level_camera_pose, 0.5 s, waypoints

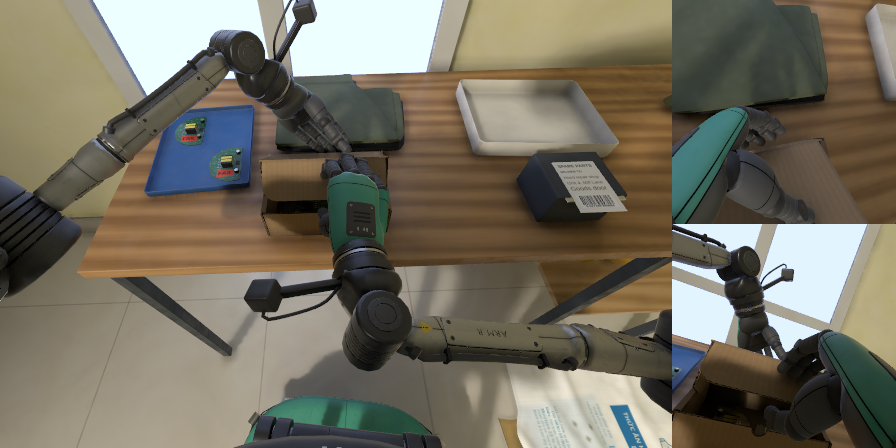R -19 343 288, -27 67 69, 17 -68 72, 41, tips 15 20 124, 21 75 125, 4 77 125, -12 80 122, -27 80 109. L 7 375 435, 68 61 -40, 2 -56 -83, 90, tips 16 5 125, 21 -99 125, 4 -100 126, -13 -100 122, -28 -99 105. Base. Head 6 47. Camera 1264, -1 82 57, 100 1 0
R495586322473567569517432572041t500500500i500500500m500500500r500500500l500500500 L502594359568561460502444417090t500500500i500500500m500500500r500500500l500500500 B500500500 E500500

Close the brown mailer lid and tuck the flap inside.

R496593320474566570515431571019t500502501i500496501m500495501r500492500l500494500 L502595358568561460502444417090t499500499r500501500
